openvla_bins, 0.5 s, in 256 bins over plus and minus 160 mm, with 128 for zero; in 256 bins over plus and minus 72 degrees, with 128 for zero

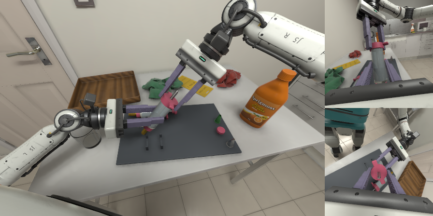R 25 -25 394, -55 68 48, -72 -68 12, 55. L -14 22 425, 95 -5 30, 25 68 -69, 45. Base. Head 14 45. Camera 1361, 0 -70 -71

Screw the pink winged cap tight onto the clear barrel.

128 128 128 78 189 171 89 128 128 128 128 128 128 69 128 128 128 128 128
